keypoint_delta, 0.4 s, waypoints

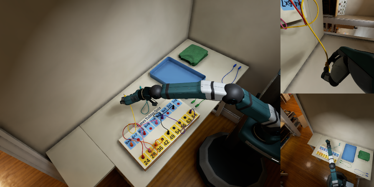R -161 887 655, -47 59 66, -84 -6 -54, 1, tips 18 35 105, 18 58 108, 6 45 63. Base. Camera 1098, -6 79 61, 100 8 0

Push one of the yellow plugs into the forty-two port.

R525475479453409518463410519t500506497i502492495m500500500 B499500500
